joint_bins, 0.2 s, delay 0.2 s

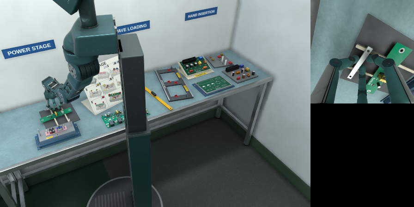R joints 57 35 49 -14 -46 -157, 363 -473 26, 1 0 -100, -28 96 0, 20, tips 0 -18 153, 16 10 153, -16 9 152. Torso joints 741. Base. Camera -27 1003 1145, -15 -77 -62, -98 19 -1

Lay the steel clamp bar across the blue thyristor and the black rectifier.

128 127 133 129 124 127 6 128 129 128 128 128 128 129 128 128 128 128 128 128
